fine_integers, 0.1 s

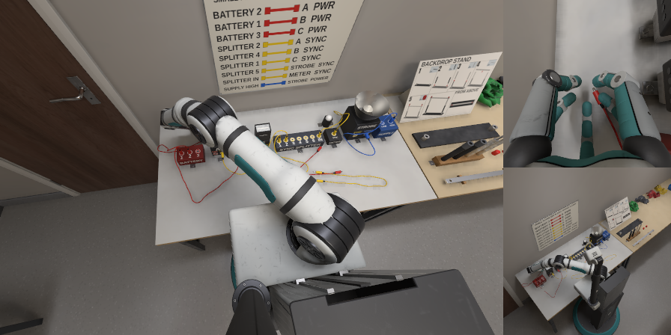R 672 260 815, 32 -60 -74, -35 65 -67, 39, tips 0 -28 146, 26 -8 146, 17 22 147, -16 22 146, -26 -9 147. Base. Camera 5 179 1659, 44 -8 -90, -17 -99 0
67182,26014,81471,-6723,26948,-10442,3930,0,-2792,14617,2614,-841,14613,1671,2246,14654,-1604,2177,14591,-2648,-866,14683,0,0,0

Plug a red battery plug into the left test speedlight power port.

67111,26104,81509,-6943,27661,-9473,3380,0,-2442,14717,2313,-741,14713,1421,1946,14654,-1454,1977,14691,-2248,-766,14683,-2,-24,-3
